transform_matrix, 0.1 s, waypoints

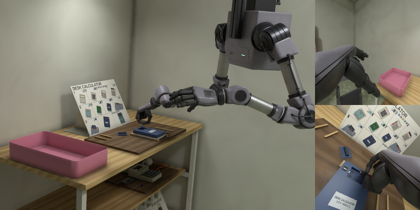R 401 -428 850, 1 0 -100, 68 -74 1, 0, tips 15 35 108, 21 54 110, 5 45 63, -12 43 55, -28 40 51. L 436 251 1125, 61 -52 -59, -79 -34 -52, 96, tips 15 12 123, 26 -105 124, 5 -106 125, -16 -106 122, -40 -102 103. Base. Camera 955 1629 1433, -29 -93 -21, -96 28 7
right matrix: 0.735 0.678 0.007 0.401 0.678 -0.735 -0.002 -0.428 0.004 0.006 -1.000 0.850; gripper: 0.000; thumb: 0.015 0.035 0.108; index: 0.021 0.054 0.110; middle: 0.005 0.045 0.063; ring: -0.012 0.043 0.055; little: -0.028 0.040 0.051
left matrix: -0.074 -0.786 0.613 0.436 -0.782 -0.336 -0.525 0.251 0.619 -0.519 -0.590 1.125; gripper: 0.096; thumb: 0.015 0.012 0.123; index: 0.026 -0.105 0.124; middle: 0.005 -0.106 0.125; ring: -0.016 -0.106 0.122; little: -0.040 -0.102 0.103
base: 0.000 0.000 0.000

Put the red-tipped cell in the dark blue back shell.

right matrix: 0.801 0.599 0.000 0.409 0.599 -0.801 -0.001 -0.415 -0.001 0.001 -1.000 0.848; thumb: 0.016 0.041 0.106; index: 0.021 0.048 0.107; little: -0.027 0.040 0.051
left matrix: -0.076 -0.794 0.603 0.436 -0.785 -0.326 -0.528 0.250 0.615 -0.513 -0.598 1.125
base: 0.000 0.000 -0.001
